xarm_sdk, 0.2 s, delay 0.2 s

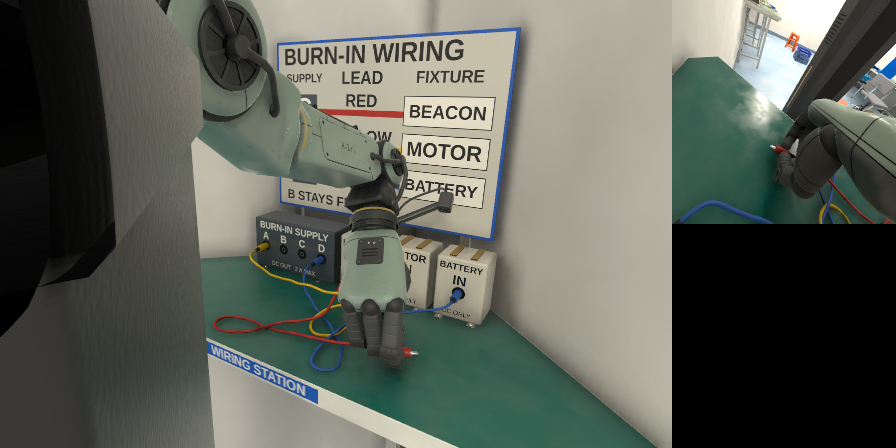R 266 -330 9, -9 -16 -98, -88 48 0, 0, tips 21 43 128, 25 66 131, 8 53 79, -14 50 70. Base. Camera -172 -136 327, 93 -24 -28, -24 -97 2
arm.set_servo_cartesian([265.9, -330.2, 9.3, 179.9, -10.3, -118.8])
arm.set_gripper_position(0)
arm.move_thumb(21.0, 42.9, 127.8)
arm.move_index(24.7, 66.3, 130.5)
arm.move_middle(8.2, 52.8, 78.7)
arm.move_ring(-13.6, 49.8, 70.3)
base.move(0.0, 0.0, 0.0)

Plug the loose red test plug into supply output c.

arm.set_servo_cartesian([265.6, -329.7, 29.8, 179.9, -10.1, -110.6])
arm.move_thumb(25.0, 56.4, 120.8)
arm.move_index(27.3, 53.4, 122.5)
arm.move_middle(8.2, 53.3, 76.4)
arm.move_ring(-13.6, 51.1, 67.3)
